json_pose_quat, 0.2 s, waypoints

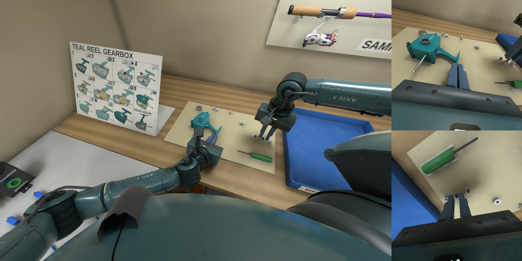R 345 -394 46, 0 0 -100, 81 59 0, 13. L 413 -216 29, 64 -69 -34, -74 -68 0, 2. Base. Head -20 49. Camera 103 -27 476, 62 -23 -75, -35 -94 0
{"right": {"position": [0.345, -0.394, 0.046], "rotation": [0.000, 0.455, 0.891, -0.001], "gripper": 0.013}, "left": {"position": [0.413, -0.216, 0.029], "rotation": [0.230, 0.750, -0.329, 0.526], "gripper": 0.002}, "base": [0.000, 0.000, 0.000], "head": [-0.354, 0.848]}

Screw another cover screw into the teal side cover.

{"right": {"position": [0.344, -0.394, 0.041], "rotation": [0.000, 0.455, 0.891, 0.003]}, "left": {"rotation": [0.235, 0.746, -0.334, 0.526], "gripper": 0.003}}
